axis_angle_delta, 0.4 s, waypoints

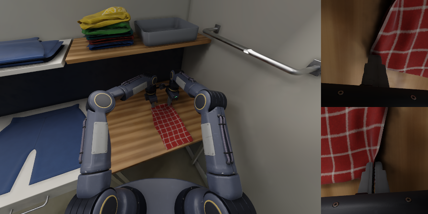R 642 -59 785, -7 17 -98, 94 34 -1, 2. L 624 56 778, -1 -4 -100, -94 -34 2, 0. Base. Head 0 47. Camera 54 0 1382, 68 0 -73, 0 -100 0

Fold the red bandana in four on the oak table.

right position: -0.2 0.0 0.6; gripper: 0.1
left position: -0.2 0.0 1.4; rotation: -0.91 -0.42 -0.03 2.8; gripper: 1.6
base: 0.0 0.0 0.0
